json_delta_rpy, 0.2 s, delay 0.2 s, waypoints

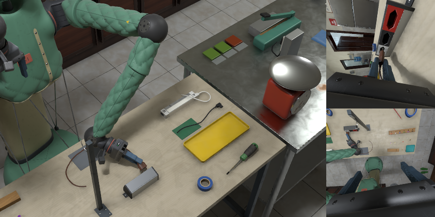R 548 -330 615, 0 0 -100, 0 -100 0, 110. L 761 1 53, 91 29 -31, -34 5 -94, 13. Camera 1497 -765 1569, -42 52 -74, 76 65 2

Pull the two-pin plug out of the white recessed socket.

{"right": {"position": {"x": 2.9, "y": -0.3, "z": -2.0}, "rotation": {"roll": 0.0, "pitch": 0.1, "yaw": 0.0}}, "left": {"position": {"x": -19.4, "y": 4.4, "z": 6.0}, "rotation": {"roll": -0.1, "pitch": -0.1, "yaw": 0.1}, "grip": 0.00}}
